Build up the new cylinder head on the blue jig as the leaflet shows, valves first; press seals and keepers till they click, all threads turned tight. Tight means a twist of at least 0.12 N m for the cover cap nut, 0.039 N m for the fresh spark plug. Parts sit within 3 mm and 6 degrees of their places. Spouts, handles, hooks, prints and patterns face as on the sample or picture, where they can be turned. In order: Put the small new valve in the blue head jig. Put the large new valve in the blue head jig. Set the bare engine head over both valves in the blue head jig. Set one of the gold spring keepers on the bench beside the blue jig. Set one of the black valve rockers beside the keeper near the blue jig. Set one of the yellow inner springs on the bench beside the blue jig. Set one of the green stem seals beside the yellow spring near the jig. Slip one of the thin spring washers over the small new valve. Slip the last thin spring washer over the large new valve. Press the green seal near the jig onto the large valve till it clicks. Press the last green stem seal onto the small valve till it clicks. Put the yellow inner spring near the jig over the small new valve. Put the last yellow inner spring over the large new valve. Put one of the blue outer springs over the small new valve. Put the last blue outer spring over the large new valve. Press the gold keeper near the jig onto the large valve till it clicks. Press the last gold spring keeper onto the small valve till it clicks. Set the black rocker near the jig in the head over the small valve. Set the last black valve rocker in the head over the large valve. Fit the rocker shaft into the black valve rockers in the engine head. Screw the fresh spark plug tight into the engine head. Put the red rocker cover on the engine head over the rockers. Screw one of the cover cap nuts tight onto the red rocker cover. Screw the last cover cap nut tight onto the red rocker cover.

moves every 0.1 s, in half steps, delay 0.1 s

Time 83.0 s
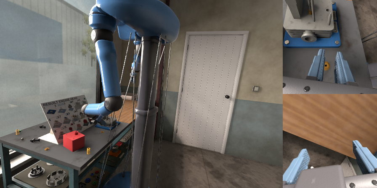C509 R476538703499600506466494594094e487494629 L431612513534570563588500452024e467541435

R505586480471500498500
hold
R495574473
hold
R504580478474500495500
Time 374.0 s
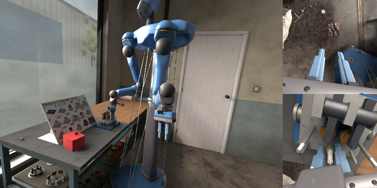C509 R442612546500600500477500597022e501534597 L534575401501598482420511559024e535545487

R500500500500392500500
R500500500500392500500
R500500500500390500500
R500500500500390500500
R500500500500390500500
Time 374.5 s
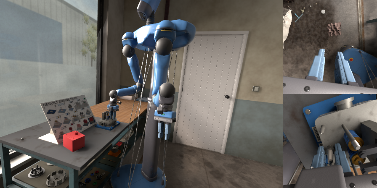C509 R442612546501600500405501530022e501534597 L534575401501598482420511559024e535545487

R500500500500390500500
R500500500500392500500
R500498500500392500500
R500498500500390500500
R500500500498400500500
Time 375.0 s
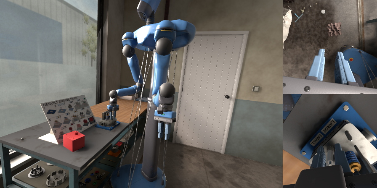C509 R442612546501600500425501434022e500534597 L534575401501598482420511559024e535545487

R500500500498418500500
R500500502500442500500
R500500500500468502500
R500500500500488502500
R500498500500496500500
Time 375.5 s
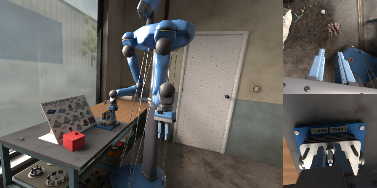C509 R442612546500600500482500402022e500534597 L534575401501598482420511559024e535545487

hold
R500500500
R500500500500502500490
hold
hold
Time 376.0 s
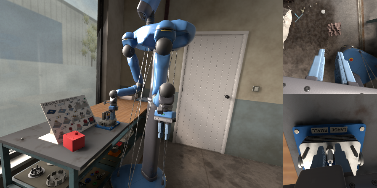C509 R442612546500600500484500401022e500534597 L534575401501598482420511559024e535545487

hold
R500500500
hold
R500500500500514500500
R500500500500540500500
R500500500500566500500
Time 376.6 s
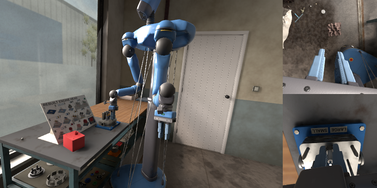C509 R442612546500600500479500402014e500534597 L534575401501598482420511559024e535545487

R500500500500588500500
R500500500500600500500
R500500500500606500500
R500500500500606500500
R500500500500606500500
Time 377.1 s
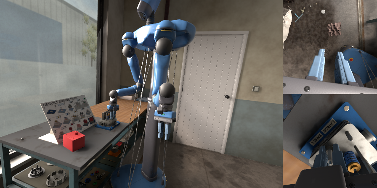C509 R442612546500600500414500449014e500534597 L534575401501598482420511559024e535545487

R500500500500606498500
R500500500500604498500
R500500500500604500500
R500500500500606500500
R500500500500606500500
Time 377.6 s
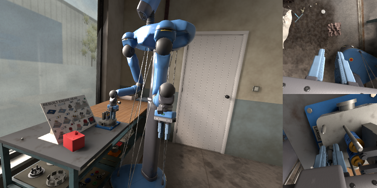C509 R442612546500600500410500544014e500534597 L534575401501598482420511559024e535545487

R500500500500606500500
R502500500500606500500
R502500500500606498500
R500500500500606498500
R500500500500604500500
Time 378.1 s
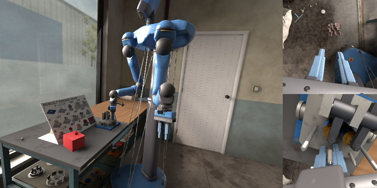C509 R442612546500600500489500599014e500534597 L534575401501598482420511559024e535545487

R500498500500604500500
R500498500500606500500
R500498500500606500500
R502498500500606500500
R500498500500606500500
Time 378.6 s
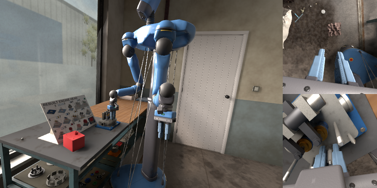C509 R442612546500600500577500564014e501534597 L534575401501598482420511559024e535545487

R500498500500604500500
R500498500500604500500
R500498500500606500500
R500498500500594500500
R500498500500572500500
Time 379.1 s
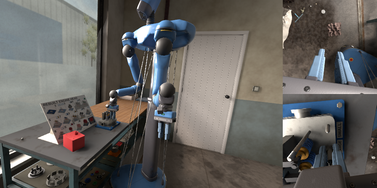C509 R442612546500600500595500470014e501534597 L534575401501598482420511559024e535545487

R500498500500546500500
R500498500500520500500
hold
hold
R500498500500500500508
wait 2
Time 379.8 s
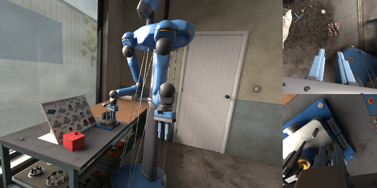C509 R442612546500600500578500437014e500534597 L534575401501598482420511559024e535545487

hold
R500500500500498500500
R500500500500484500500
R500500500500468500500
R502500500500452500500
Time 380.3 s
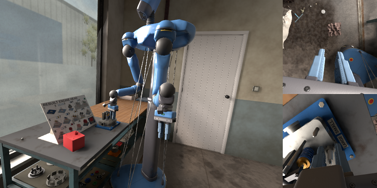C509 R442612546500600500581500441022e500534597 L534575401501598482420511559024e535545487

R502500500500438500500
R500500500500418500500
R500500500500400500500
R500500500500392500500
R500498500500390500500
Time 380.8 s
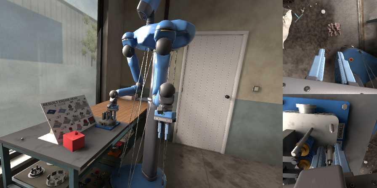C509 R442612546500600500600500504022e500534597 L534575401501598482420511559024e535545487

R500498500500390500500
R500500500500390500500
R500500500500390500500
R500500500500390500500
R500500500500390500500
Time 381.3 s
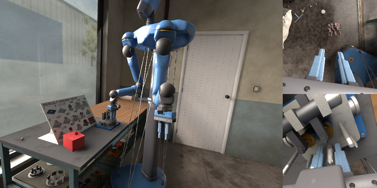C509 R442612546500600500547500588022e500534597 L534575401501598482420511559024e535545487

R500500500500392500500
R500500500500392500500
R500500502500390500500
R500498502500390500500
R500498500500390500500
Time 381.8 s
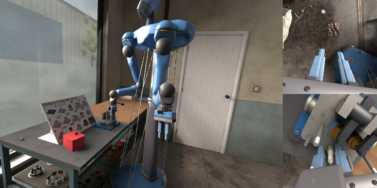C509 R442612546501600499448501585022e501534597 L534575401501598482420511559024e535545487

R500500500500390500500
R500500500500390502500
R500500500500392502500
R500500500500392500500
R500500500500390500500
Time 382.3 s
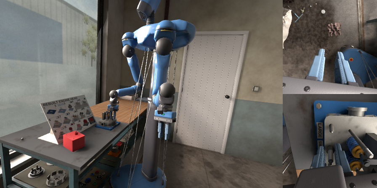C509 R443612546500600500400500499022e500534597 L534575401501598482420511559024e535545487

R500500500500390500500
R500498500500390500500
R500498500500394500500
R500500500500410500500
R500500500500430500500
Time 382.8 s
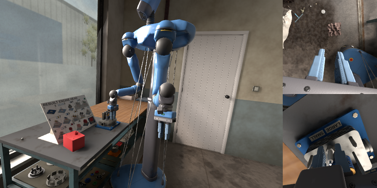C509 R443612546501600500449500414022e500534597 L534575401501598482420511559024e535545487

R500500500500456500500
R500500500500478500500
hold
hold
R500500500500500500490
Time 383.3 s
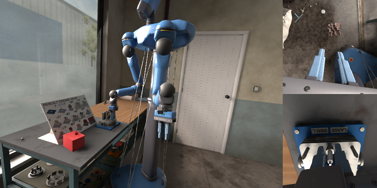C509 R443612546501600500484500401022e500534597 L534575401501598482420511559024e535545487

hold
hold
hold
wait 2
R500498500500504500500
R500498500500526500500
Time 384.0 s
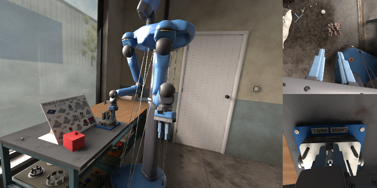C509 R443612546501600500484500401014e500534597 L534575401501598482420511559024e535545487

R500498500500554500500
R500498500500580500500
R500498500500596500500
R500498500500604500500
R500498500500606500500
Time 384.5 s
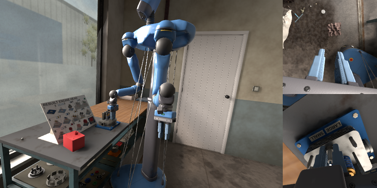C509 R442612546501600500434500425014e500534597 L534575401501598482420511559024e535545487

R500498500500606500500
R500498502500606500500
R500498502500604500500
R500498500500604500500
R500498500500606500500
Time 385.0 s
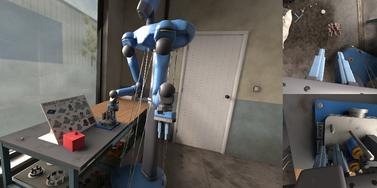C509 R442612546500600500401500515014e501534597 L534575401501598482420511559024e535545487

R500498500500606500500
R502498500500606500500
R502498500500606498500
R502498500500606498500
R502498500500606500500
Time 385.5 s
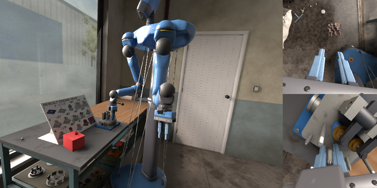C509 R442612546500600500459501591014e501534597 L534575401501598482420511559024e535545487

R502498500500606500500
R502498500500606500500
R502498500500606498500
R502498500500604498500
R502498498500604500500
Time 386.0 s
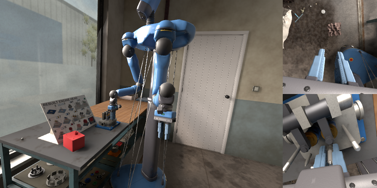C509 R442612546500600500555500584014e501534597 L534575401501598482420511559024e535545487

R500498498500606500500
R500498498500606500500
R500498498500606500500
R502498498500606500500
R500498498500602500500
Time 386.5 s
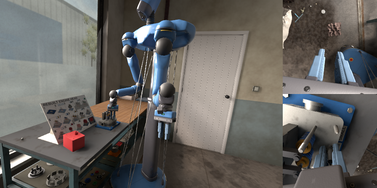C509 R442612546500600500600500499014e500534597 L534575401501598482420511559024e535545487

R500498498500582500500
R500498498500560500500
R500498498498532500500
hold
R500498498500502500500
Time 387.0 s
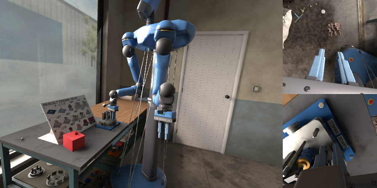C509 R442612546501600500578500438014e500534597 L534575401501598482420511559024e535545487

hold
hold
R500498498500498500508
hold
hold
hold
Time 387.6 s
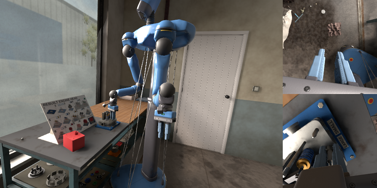C509 R442612546501600500578500437018e500534597 L534575401501598482420511559024e535545487

R500498500500498500500
R500498502500484500500
R500500502500468500500
R500500502500452500500
R500500500500438500500
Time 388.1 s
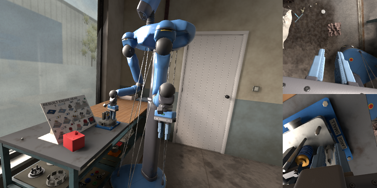C509 R442612546500600500587500451022e500534597 L534575401501598482420511559024e535545487

R502500500500418500500
R500500500500400500500
R500500500500392500500
R500500500500390500500
R500500500500390500500
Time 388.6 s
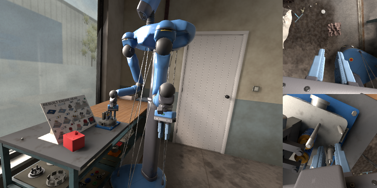C509 R442612546500600500594500535022e500534597 L534575401501598482420511559024e535545487

R500500500500390500500
R500498500500390500500
R500498500500390500500
R500500500500390498500
R500500500500390498500
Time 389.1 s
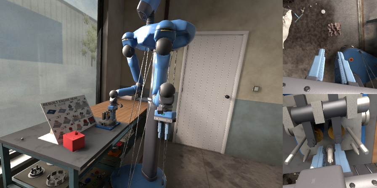C509 R442612546500600500518500598022e500534597 L534575401501598482420511559024e535545487

R500500500500390500500
R500500500500392500500
R500500502500392500500
R500498500498390500500
R500498500500390500500
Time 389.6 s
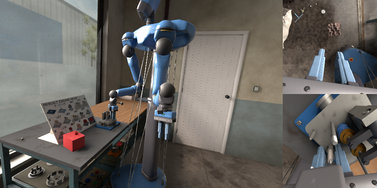C509 R442612546501600500424501566022e500534597 L534575401501598482420511559024e535545487

R500500500500390500500
R500500500500390500500
R500500500500390500500
R500500500500390500500
R500500500498392500500
